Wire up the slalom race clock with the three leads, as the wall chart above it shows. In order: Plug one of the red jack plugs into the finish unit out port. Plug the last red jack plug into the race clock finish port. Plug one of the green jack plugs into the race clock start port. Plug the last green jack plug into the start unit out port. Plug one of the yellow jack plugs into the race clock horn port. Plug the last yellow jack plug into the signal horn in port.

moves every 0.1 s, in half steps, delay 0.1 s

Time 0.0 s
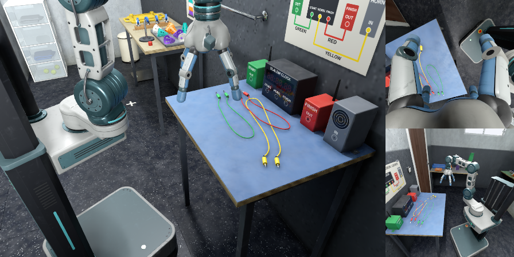C536 R504580402500600500429500571160t500407658i593500658m500593658r407500658e435524413

hold
B500500498
B500500491
B500500482
B500500473
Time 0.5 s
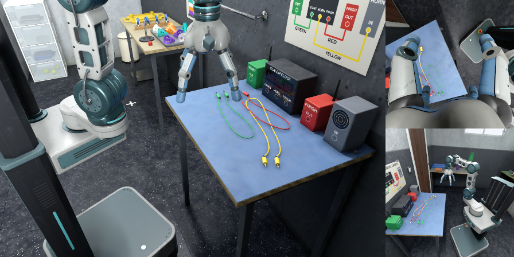C536 R503580400500600500430500572160t500407658i593500658m500593658r407500658e435524413

B500500465
R500500498 B500500457
B500500450
R498500498 B500500444
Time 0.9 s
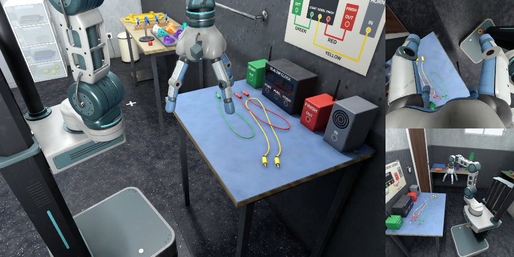C536 R498580385500600500441500581160t500407658i593500658m500593658r407500658e432524406

B500500438
B500500433
B500500428
B500500425
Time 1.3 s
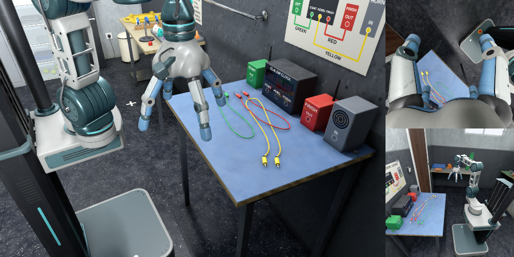C536 R488580366500600500456500590160t500407658i593500658m500593658r407500658e427524400

B500500422
R500500500 B500500420
B500500419
B500500420
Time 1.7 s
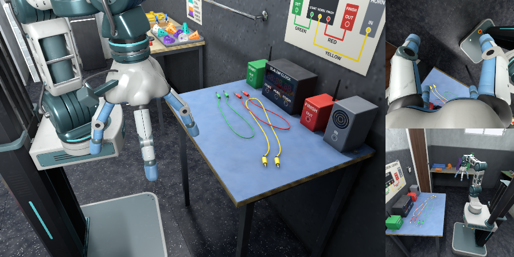C536 R466580341500600500482500598160t500407658i593500658m500593658r407500658e416524389

B500500421
B500500423
B500500427
B500500431
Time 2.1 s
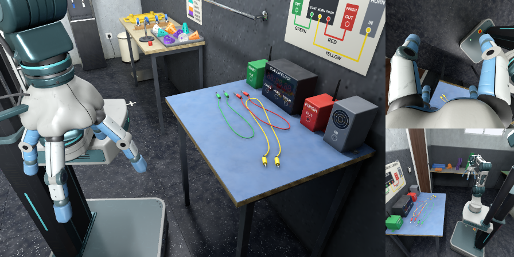C536 R443580325500600500506500600160t500407658i593500658m500593658r407500658e405524384

B500500436
B500500441
B500500448
B500500455
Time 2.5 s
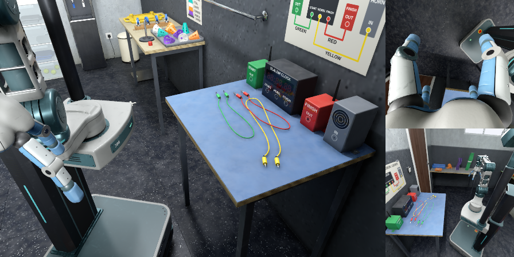C536 R422580317500600500524500597160t500407658i593500658m500593658r407500658e396524381

B500500462
B500500470
R502498501 B500500479
B500500488
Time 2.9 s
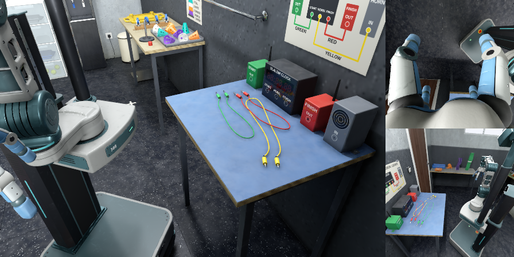C536 R412580314500600500533500594160t500407658i593500658m500593658r407500658e392524381

R503500499 B501500495
R503500499 B509500500
B524500501
B538500501
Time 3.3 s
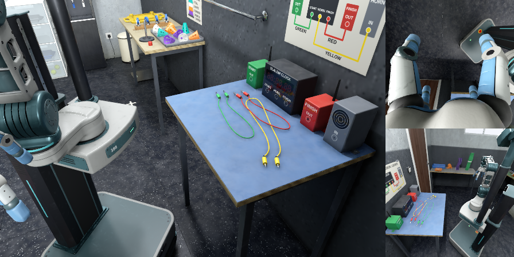C536 R412580313500600500535500594160t500407658i593500658m500593658r407500658e393524380

R506500499 B548500501
B554500501
B555500501
B551500501
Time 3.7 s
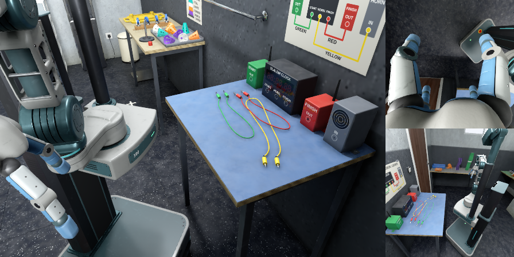C536 R437580304500600500534500594160t500407658i593500658m500593658r407500658e418524371

B542500501
B530500500
B515500500
B504500503
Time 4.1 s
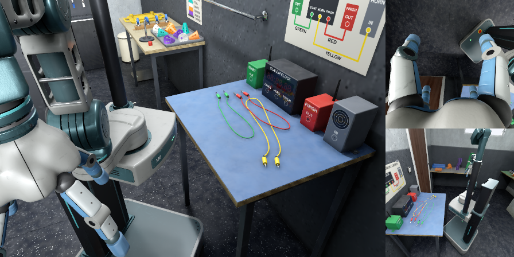C536 R450580299500600500534500594160t500407658i593500658m500593658r407500658e431524366

B500500510
B499500521
B499500531
R502500501 B500500540
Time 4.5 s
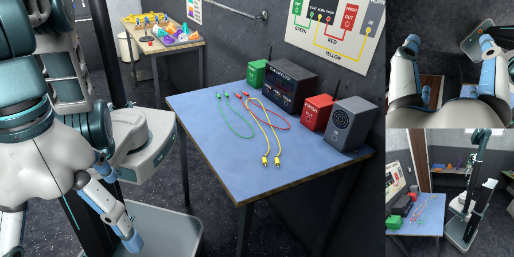C536 R455580300500600500530500595160t500407658i593500658m500593658r407500658e432524367

B500500547
B500500555
B500500561
R501498501 B500500567
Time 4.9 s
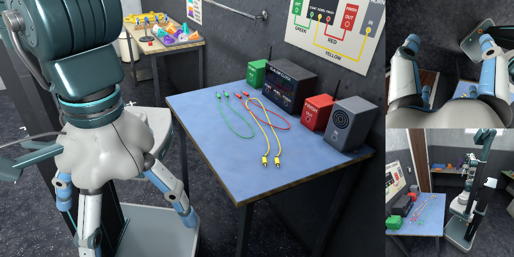C536 R473581306500600500515500599160t500407658i593500658m500593658r407500658e439524368

B500500571
B500500575
B500500578
B500500579
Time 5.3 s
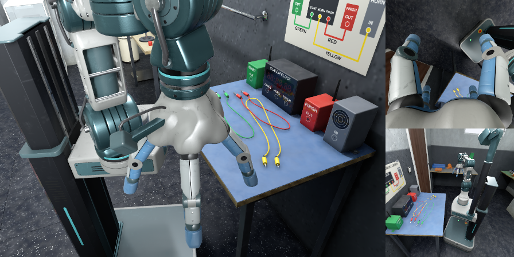C536 R499580322500600500489500599160t500407658i593500658m500593658r407500658e452524373

B500500579
B500500577
B500500575
B500500571
